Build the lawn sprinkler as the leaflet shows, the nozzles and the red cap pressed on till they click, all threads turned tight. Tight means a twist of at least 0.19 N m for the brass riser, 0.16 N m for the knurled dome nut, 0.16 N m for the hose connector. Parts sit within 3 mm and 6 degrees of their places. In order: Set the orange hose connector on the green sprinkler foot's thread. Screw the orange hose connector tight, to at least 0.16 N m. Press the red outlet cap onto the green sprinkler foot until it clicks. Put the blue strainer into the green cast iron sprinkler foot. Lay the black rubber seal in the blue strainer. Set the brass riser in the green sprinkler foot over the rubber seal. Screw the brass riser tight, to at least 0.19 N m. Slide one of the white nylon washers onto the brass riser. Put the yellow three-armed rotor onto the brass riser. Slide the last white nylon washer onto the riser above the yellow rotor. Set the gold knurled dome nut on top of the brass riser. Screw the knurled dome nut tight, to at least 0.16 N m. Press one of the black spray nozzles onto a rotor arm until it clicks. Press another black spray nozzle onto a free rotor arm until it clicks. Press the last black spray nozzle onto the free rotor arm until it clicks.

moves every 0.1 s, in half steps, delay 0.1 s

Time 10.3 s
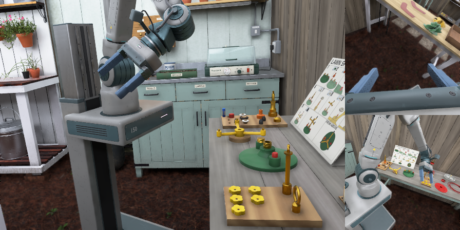C514 R463522427422559481451461578104e471433497

R581510587500504480495
R588514593501504478500
R589514595502504475496
R589514595502504475500
R589512595502506475496
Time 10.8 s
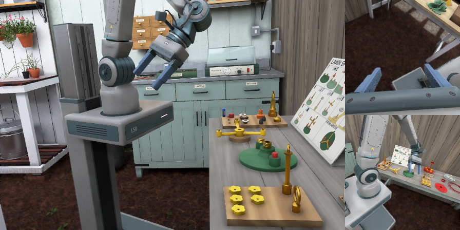C514 R484525450434573483447471579095e468430506

R591512596505506476500
R593512595505506476495
R593512595502506475500
R591512596502506475496
R591512596504504474500
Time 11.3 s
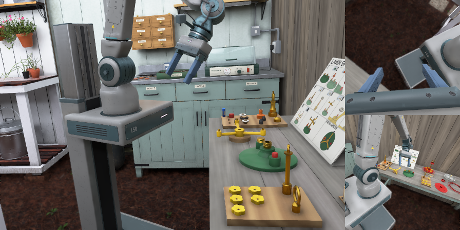C514 R507528474450585487446480582082e469429511

R592512593505504476496
R592512593505506476500
R593512595505506476496
R593512595504506474500
R593512595504506474495
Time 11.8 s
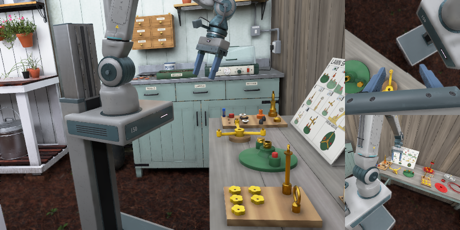C514 R530531498468594491446489583074e474430514

R591510596505508476500
R593510595505506476496
R593510595507506475500
R593510595507506475496
R592508593507506475500
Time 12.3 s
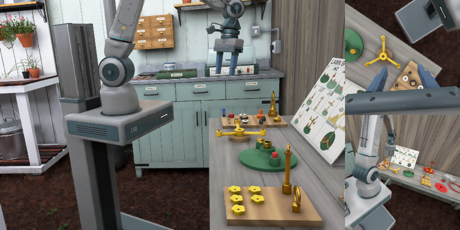C514 R553533523487599497449496586061e483434517

R589508590506506478500
R574510575504504483500
R554512555503502488500
R530510529
R511504510
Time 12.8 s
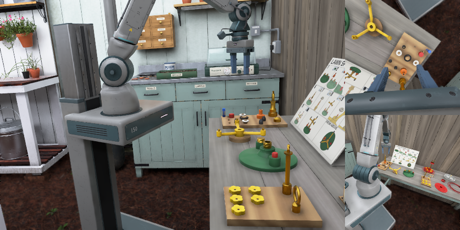C514 R569536540500600500452500587061e492438521

hold
hold
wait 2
R510496502500500500497
R521502508500500500494
R541540519
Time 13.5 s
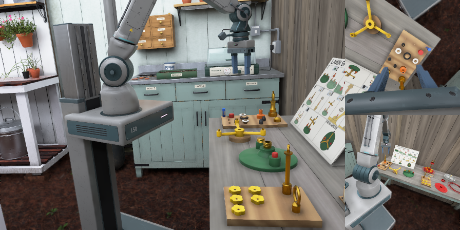C514 R570535540500600500452500588056e494439521

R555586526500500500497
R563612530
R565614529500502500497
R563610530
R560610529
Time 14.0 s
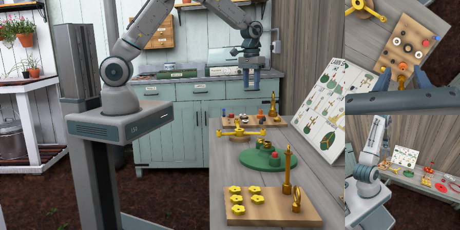C514 R584558547499600500452500588049e515455525

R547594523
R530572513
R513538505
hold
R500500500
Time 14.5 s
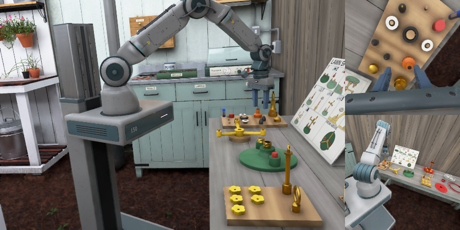C514 R593576551499600500452500588049e525467528

hold
R499498503500498500500
R492492517500488500500
R483486531499480498500
R482496534499480498500
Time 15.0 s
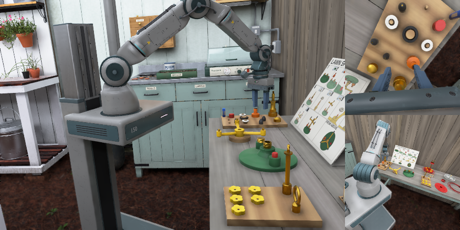C514 R592575553500600500448500585049e524466529

R485508526500482500500
R491512515
hold
hold
hold
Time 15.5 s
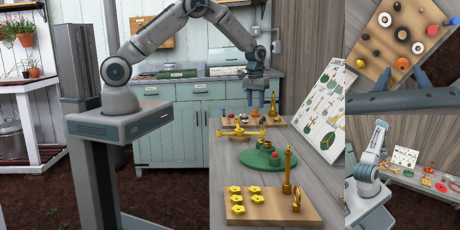C514 R589576558500600500440500580049e524466530

hold
hold
R499520498
R499540498
R499548498
R500542500
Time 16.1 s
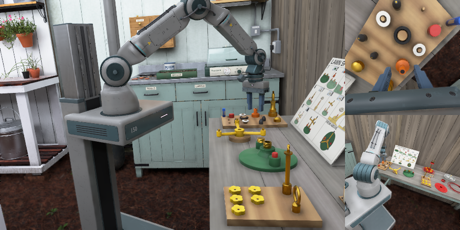C514 R589583557500600500440500580049e526469531

R500528500
R500518500
hold
R500502500
R500500500500500500460
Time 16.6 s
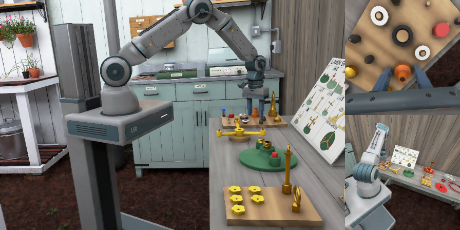C514 R589587557500600500440500580049e527471531

R500500500500500500460
R500500500500500500460
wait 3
R498478494500496500500
R496458485500490500500
R485456450500468500500
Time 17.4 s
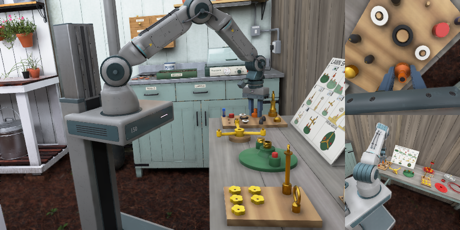C514 R589584557500600500438500579033e526469530

R474472413500446500500
R469484387500430500500
R466486380500424500500
R465486378498422501500
R462486377498422501500
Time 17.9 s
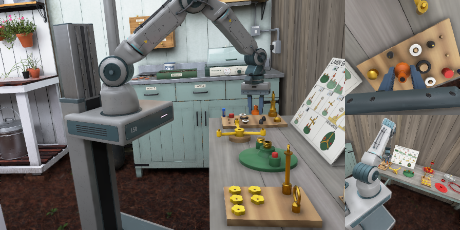C514 R582578533500600500407500537033e519460509

R464486376498420501500
R464486376500420500500
R465486378500420500500
R463486379498422501500
R463486379498422501500
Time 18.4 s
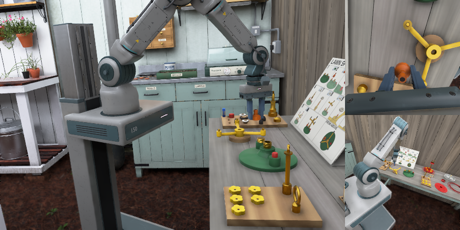C514 R573574502500600500405501468033e507457485

R465486378498422501500
R464486376498422501500
R465488382498424501500
R474500409500440500500
R483514440500460500500
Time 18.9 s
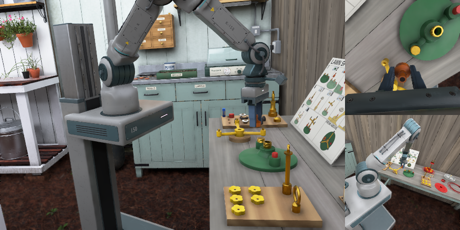C514 R564571471500600500445500416033e494459466

R493516473500480500500
hold
hold
hold
R500500500
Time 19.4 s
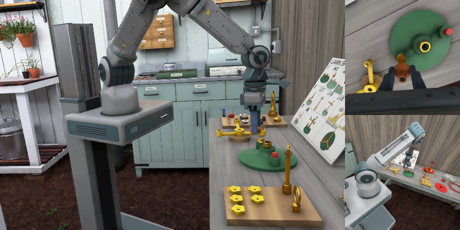C514 R563573466500600500457500410033e493461464

hold
R507508497
R517516493
R520520491
R518518492498500501500
R512512497
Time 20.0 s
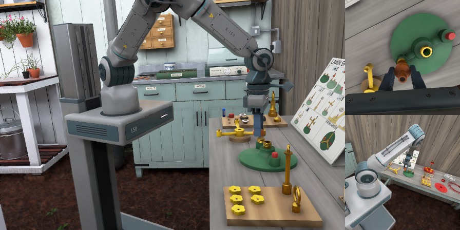C514 R566577465500600500456500410033e496465463

R504510500
R500512500
R497516499
R500512500
hold
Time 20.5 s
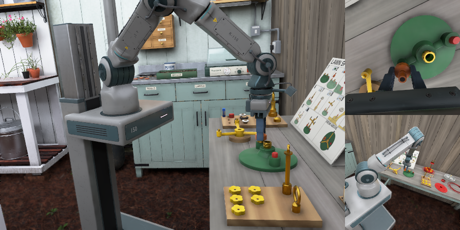C514 R567580465500600500457500410033e497467462

hold
R500502500500528500500
R500502500500560500500
R500502500500594500500
R500502500500614500500
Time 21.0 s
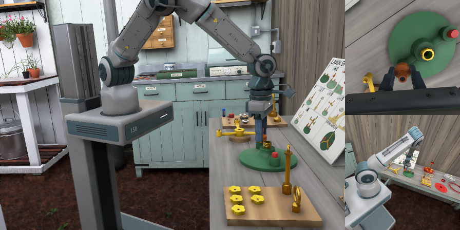C514 R567580465500600500434500425033e499465466

R500502500500624500500
R500502500502624499500
R500502500501624497500
R500502500501626497500
R500502500501626497500
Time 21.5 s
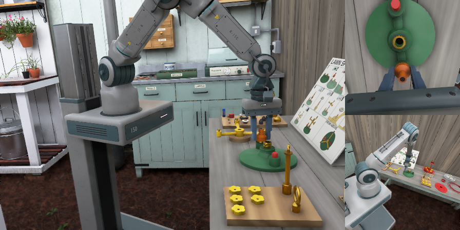C514 R567580465499600500402499522033e504461476

R500502500499626498500
R500502500499624498500
R500502500499624498500
R500502500499624498500
R500502500499626498500
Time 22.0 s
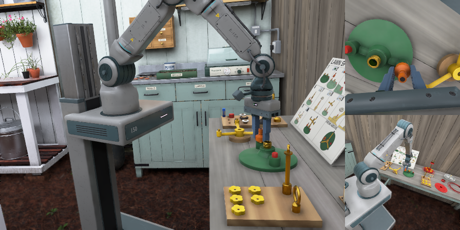C514 R567580465499600501476499597033e509459486

R500502500499626498500
R500502500499624498500
R500502500497624499500
R500502500497624499500
R500502500499624498500
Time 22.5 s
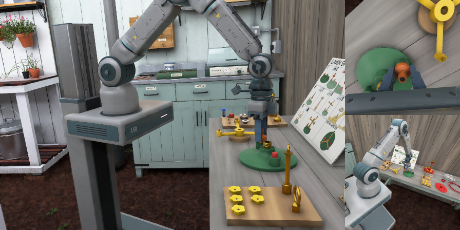C514 R567580465500600500575500566033e514459496

R500502500500624500500
R500502500500626500500
R500502500500626500500
R500502500500624500500
R498502501500624500500
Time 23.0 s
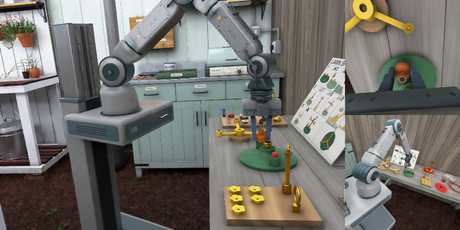C514 R567580465500600500593500463033e519461507

R498502501500624500500
R498502501500624500500
R498502501500624500500
R498504501500626500500
R498504501500626500500
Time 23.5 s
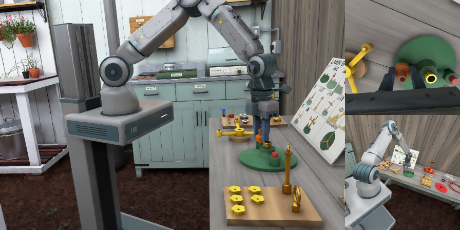C514 R567580464500600500509500400033e524466517

R499504503500622500500
R499504503500606500500e517528540
R499504503500586500500
R499502503500552500500
hold
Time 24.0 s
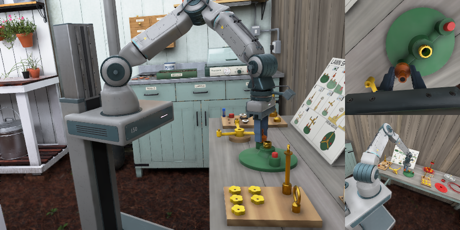C514 R567580464500600500426500432033e528472525

hold
hold
R498502501500470500510
R498502501500438500500
R498502501500406500500
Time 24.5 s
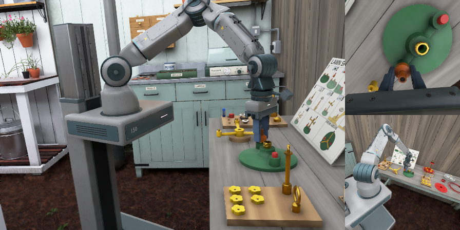C514 R567580464499600500432500426043e527471524

R500500500500388500500
R500500500500378500500
R500500500500376500500
R499498498500376500500
R500500500500376500500
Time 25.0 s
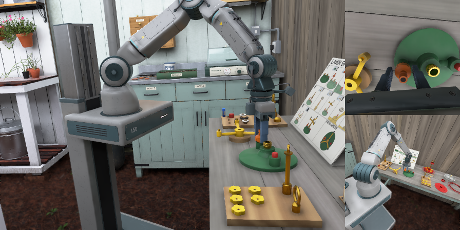C514 R567581465499600500526500403043e523464514

R500498500500376500500
R500500500500376500500
R502498499500376500500
R500500500501376502500
R500500500501376502500
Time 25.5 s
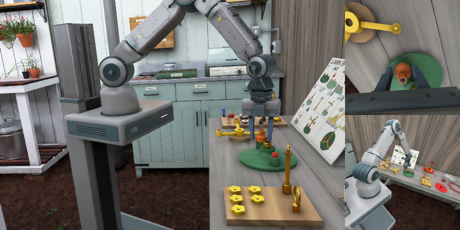C514 R567581465500600500598500479043e518460504

R499500498500376500500
R499500498500376500500
R500500500500376500500
R500500500500378500500
R500498500500378500500
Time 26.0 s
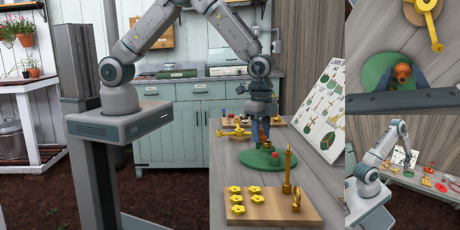C514 R567581465500600500564500577043e512459493

R500498500498376501500
R500500500498376501500
R500502500501376502500
R499502498501378502500
R499500498500378500500
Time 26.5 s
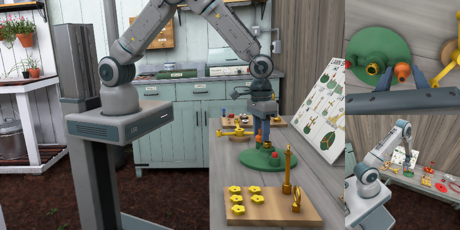C514 R567581465499600500461500592043e508460482

R498498501500376500500
R498500501498376501500
R500500500498376501500
R500500500500376500500
R500500500501376502500
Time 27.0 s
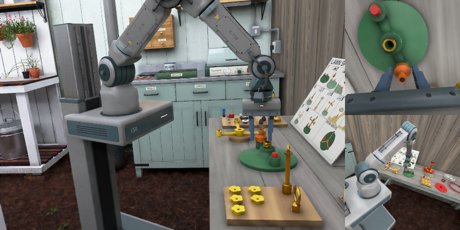C514 R567580465500600499400500508043e502462472

R500502500500378500500
R502500499500378500500
R500500500500376500500
R499500498498378501500
R500500500500394500500
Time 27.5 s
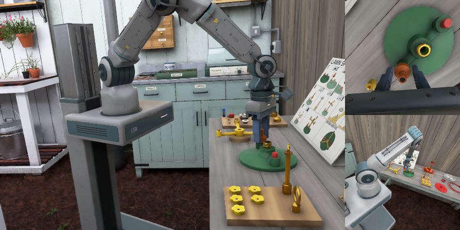C514 R567581465500600500447500415043e498468462

R500500500500420500486
R500500500500478500500
R500500500500540500500
R500500500500588500500
R500500500500612500494
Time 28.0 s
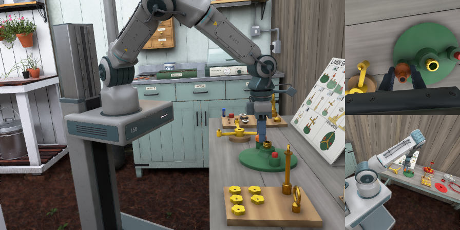C514 R567581465500600500469500405033e498468461

R500500500500622500500
R500500500500624500500
R500500500499624498500
R500500500499624498500
R500500500501624497500
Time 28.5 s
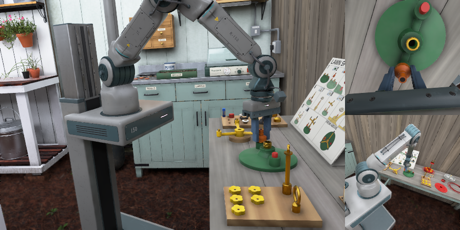C514 R567581464499600500402499482033e503462472

R500500500501624497500
R500500500501624497500
R502500499499624498500
R502500499499624498500
R502500499499624498500
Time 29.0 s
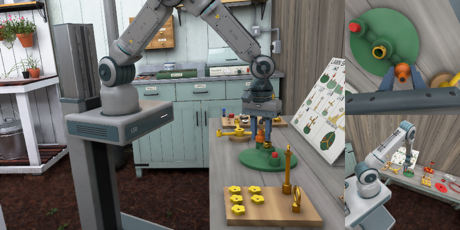C514 R567581464499600500439499579033e507460482

R502500499499624498500
R502500499499624498500
R502500499499624498500
R502500499499624498500
R502500499499622498500
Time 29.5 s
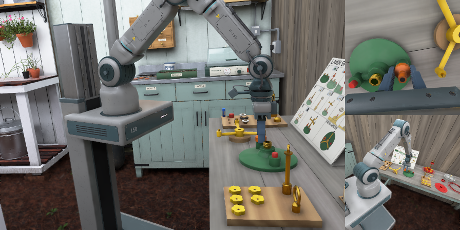C514 R567581465499600500542500591033e512459492

R502500499499622498500
R501500497500624500500
R501500497500624500500
R501500497497624499500
R501500497497624499500
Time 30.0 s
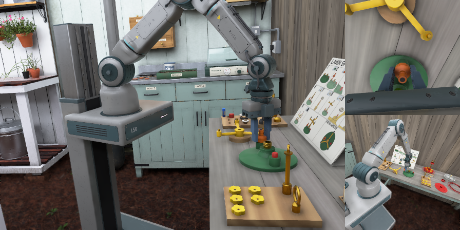C514 R567581465499600501600501505033e517460503

R501500497499624498500
R501500497500624500500e524516546
R499500498500624500500
R499500498499624498500
R499500498499624498500
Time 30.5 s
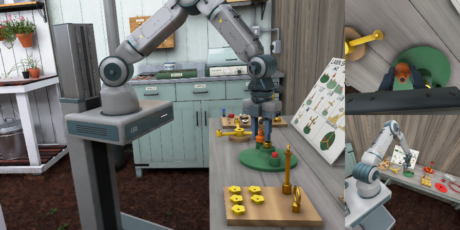C514 R567581464500600500550501413033e523464514

R499500498498624501500
R499500498498624501500
R499500498500620500500
R499500498500606500500
R500500500498586501500
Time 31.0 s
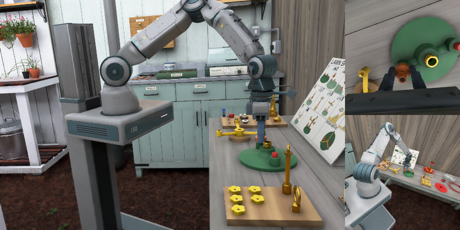C514 R567581464500600501448500415033e527470523

R500500500498552501500
hold
hold
hold
R500500500500472500510
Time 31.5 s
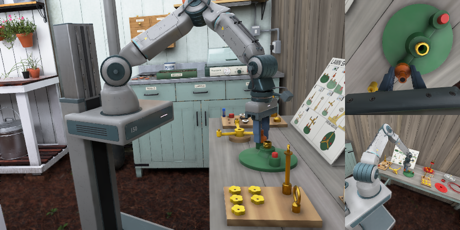C514 R567581464500600500424500435033e528472525

R499500498500440500500
R499500498498410501500
R498500501498390501500
R498500501500382500500
R500500500500380500500
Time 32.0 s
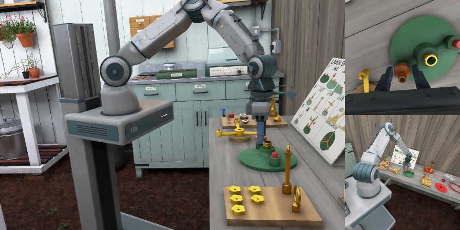C514 R567581464500600499481499402043e525467518

R500500500501380502500
R501500502501380502500
R502498499500380500500e483486466
R499500498500380500500
R498500501500380500500
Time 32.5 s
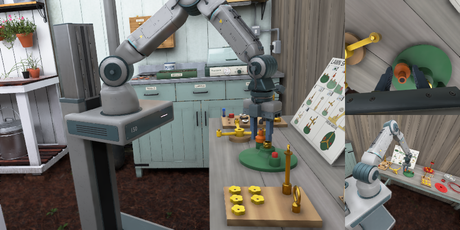C514 R567581464500600500576500435043e521462509

R500500500500380500500
R499500498501380502500
R500500500501380502500
R500498500500380500500
R500498500500380500500
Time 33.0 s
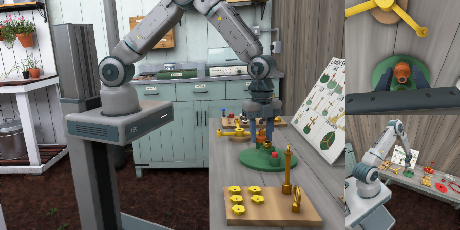C514 R567581464500600500594500535043e515460498

R500500500500380500500
R500500500500380500500
R500500500500380500500
R500500500498380501500
R500500500498380501500
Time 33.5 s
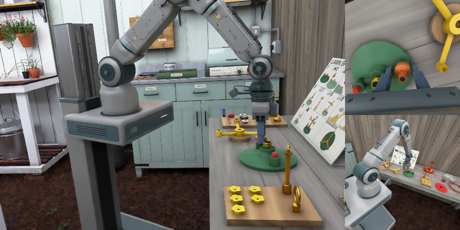C514 R567581464500600500515500599043e510459488

R500500500499380503500
R497500499501380502500
R500502500500380500500
R500502500500380500500
R500500500500380500500
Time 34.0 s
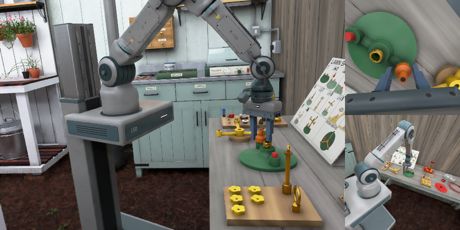C514 R567581464500600500421500561043e506461478

R500500500500380500500
R500500500498384501500
R498500501498396501500
R500500500500422500486
R500500500500480500500
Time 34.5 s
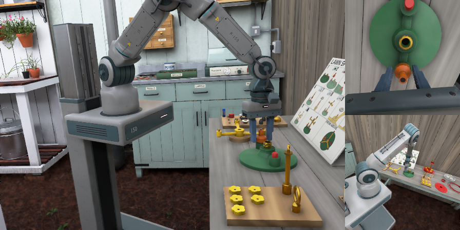C514 R567581464500600499405500467037e501464469

R500500500500540500500
R500500500500586500500
R500502500502612499494
R500502500502622499500
R502502499502622499500
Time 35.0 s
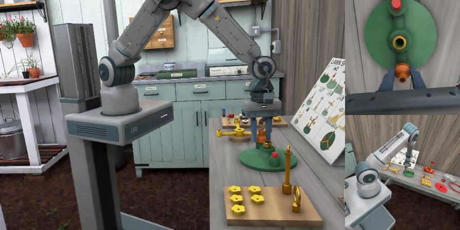C514 R567581464500600500402500521033e505461475

R502500499499622498500
R502500499499624498500
R502500499499624498500
R502500499499622498500
R502500499499622498500
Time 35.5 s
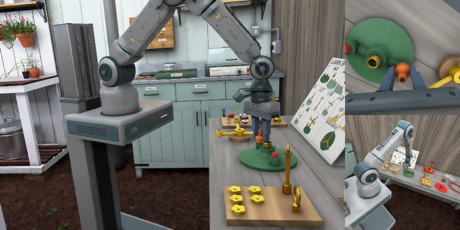C514 R567581465499600500472500596033e510459486

R502500499499622498500
R504500498499624498500
R504502498499624498500
R503502497499622498500
R503502497499622498500
